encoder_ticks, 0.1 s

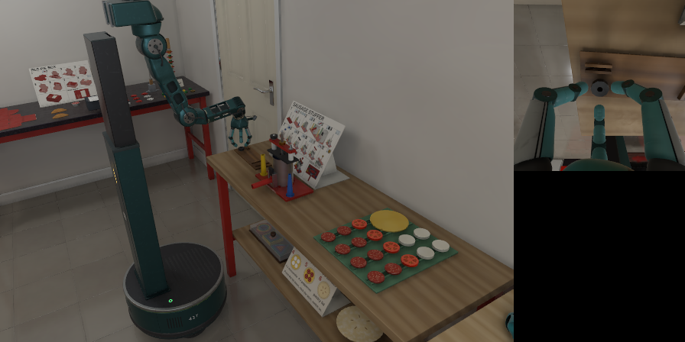R joints -2 12 84 35 -76 118, 481 72 51, 0 0 -100, -49 -87 0, 42, tips 0 -29 152, 26 15 152, -25 15 153. Torso joints 782. Base. Camera -345 -1714 906, 40 79 -46, 88 -48 -5
2029,2181,3009,2441,1183,3394,42,0,-29,152,26,15,152,-25,15,153,782,0,0,2048

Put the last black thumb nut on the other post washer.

2031,2182,2968,2448,1216,3369,42,0,-29,152,25,15,152,-25,14,153,782,0,0,2048
